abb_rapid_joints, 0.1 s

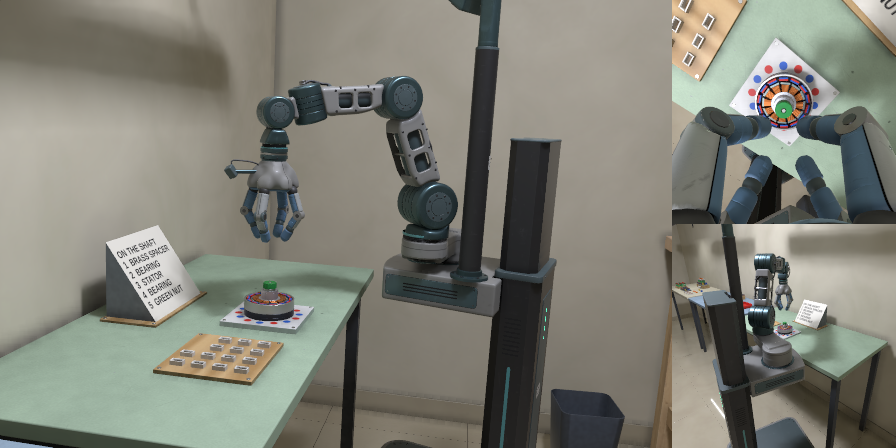R joints -92 44 14 92 1 74 129, 314 450 198, 0 0 -100, 15 -99 0, 42, tips 0 -30 158, 30 0 157, 0 31 157, -31 0 158. Torso joints 568. Base. Camera -429 1643 456, 43 -89 -16, -89 -45 5
MoveAbsJ [-91.9,44.0,14.3,92.0,0.8,73.8,128.7], vmax, fine, tool0;
g_MoveTo 42.3;
Set_thumb [0.0,-30.5,157.6];
Set_index [30.4,0.0,157.1];
Set_middle [0.0,30.8,157.4];
Set_ring [-31.0,0.0,157.6];
Set_torso [568.4];
Set_base [0.0,0.0,0.0];

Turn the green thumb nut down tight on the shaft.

Stop;
